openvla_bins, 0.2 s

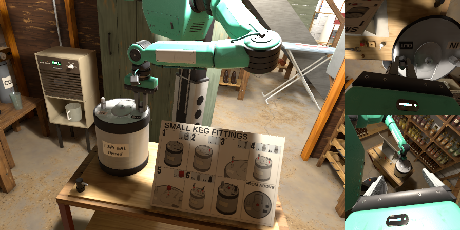R -218 -613 916, 24 93 -27, -65 -5 -76, 110. L -118 -29 859, -7 86 50, -96 -20 22, 18. Base. Camera 687, 8 -87 -49

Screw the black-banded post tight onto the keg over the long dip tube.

128 128 128 128 128 128 255 128 128 128 121 202 171 0 128 128 128
